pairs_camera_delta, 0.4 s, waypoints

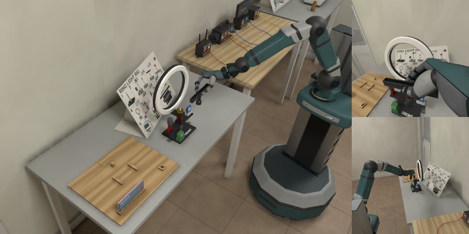R 117 -123 1533, -50 87 -3, -82 -45 36, 10, tips 15 32 124, 20 58 125, 4 57 125. Base. Camera 1148, 3 -76 -65

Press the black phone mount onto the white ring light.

position x=-69 y=+20 z=-13 rotation rx=-0.8 ry=-0.3 rz=-0.6 grip=-10 thumb thumb_x=+2 thumb_y=+22 thumb_z=-8 index index_x=+0 index_y=-15 index_z=-6 middle middle_x=+1 middle_y=-7 middle_z=-3 | base forward=+0 left=+0 turn_left=+0.0
